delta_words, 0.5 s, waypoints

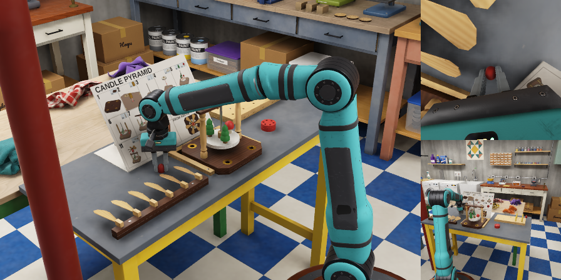R -188 888 1431, 0 100 0, -100 0 -4, 21. Base. Camera 904, -1 48 88, 100 3 0

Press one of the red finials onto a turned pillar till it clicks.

R up 29 tipaway 0 close 21 B500500500
